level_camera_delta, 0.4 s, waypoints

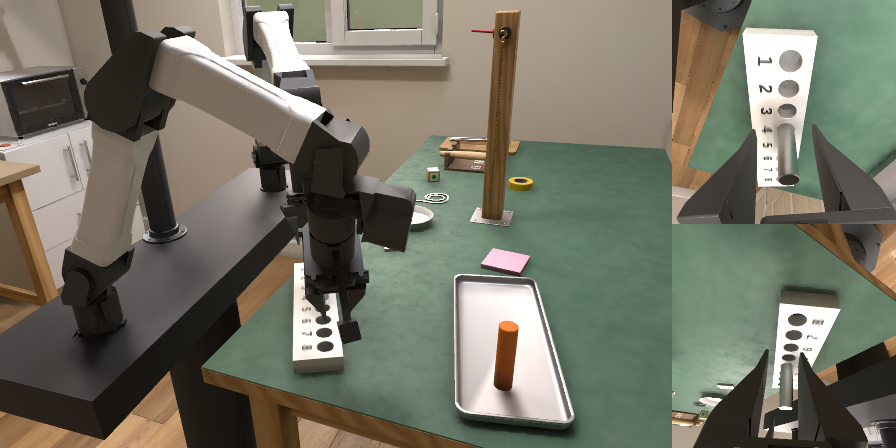R -21 407 602, -4 87 48, -100 -1 -7, 27. L -65 410 856, 6 97 -24, 98 -1 20, 50. Camera 1300, -2 41 91, 100 5 0

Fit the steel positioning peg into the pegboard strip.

done
